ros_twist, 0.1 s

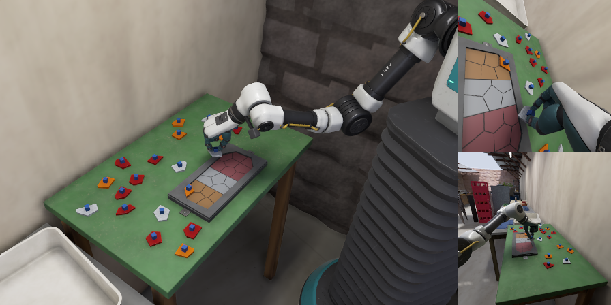R 544 -362 935, -5 -23 -97, 97 -24 1, 2, tips 15 35 124, 16 58 126, 7 45 64, -10 42 58, -22 41 52. Base. Camera 902 539 1726, -31 -70 -64, -92 38 3

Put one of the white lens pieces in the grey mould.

twist: {linear: {x: -0.006, y: 0.088, z: 0.002}, angular: {x: -0.06, y: -0.07, z: -0.71}}
gripper: {position: 0.000}
thumb: {thumb_x: 0.000, thumb_y: 0.000, thumb_z: 0.000}
index: {index_x: 0.000, index_y: 0.000, index_z: 0.000}
middle: {middle_x: 0.000, middle_y: 0.000, middle_z: 0.000}
ring: {ring_x: 0.000, ring_y: 0.000, ring_z: 0.000}
little: {little_x: 0.000, little_y: 0.000, little_z: 0.000}
cmd_vel: {linear: {x: 0.000, y: 0.000}, angular: {z: 0.00}}
